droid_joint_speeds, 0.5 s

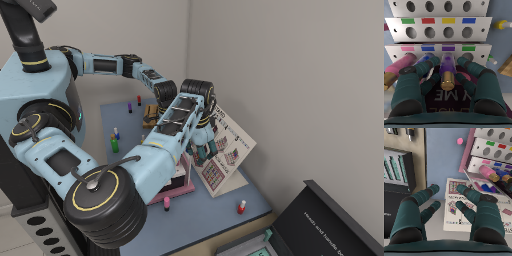R joints 111 68 -97 115 97 -90 -54, 452 -271 309, 15 3 -99, -20 98 0, 30, tips 19 -23 131, 19 23 131, -19 23 131, -19 -23 131. L joints 78 13 -84 95 77 -94 -9, 423 -30 188, 4 -1 -100, 1 100 -1, 31, tips 18 24 131, 19 -23 131, -19 -23 131, -19 23 131. Torso joints 812. Base. Camera 223 -679 767, 34 71 -61, 92 -38 7

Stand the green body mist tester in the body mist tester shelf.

[0.00, 0.00, 0.00, 0.00, 0.00, 0.00, 0.00, 0.73, 0.000, 0.000, 0.000, 0.000, 0.000, 0.000, 0.000, 0.000, 0.000, 0.000, 0.000, 0.000, 0.10, 0.00, 0.10, 0.03, 0.11, -0.12, 0.02, 0.73, 0.000, -0.005, 0.000, 0.000, 0.000, 0.000, 0.000, 0.000, 0.000, 0.000, -0.002, -0.001, 0.000, 0.000, 0.000, 0.000]
